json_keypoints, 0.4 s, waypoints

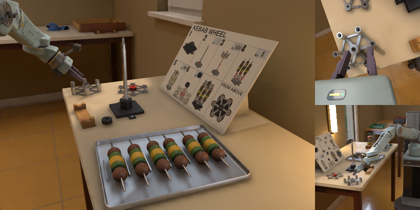R 686 -343 71, -15 -67 -72, -98 18 4, 42. Base. Camera -280 -243 390, 83 -37 -42, -41 -91 1
{"arm": {"points": [704.4, -262.8, 157.7, 716.2, -349.1, 69.6, 655.7, -337.9, 72.0]}, "base": [0.0, 0.0, 0.000]}

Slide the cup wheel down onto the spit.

{"arm": {"points": [716.9, -255.7, 154.8, 740.8, -334.9, 62.7, 680.3, -330.1, 62.8]}, "base": [-0.5, 0.1, 0.000]}
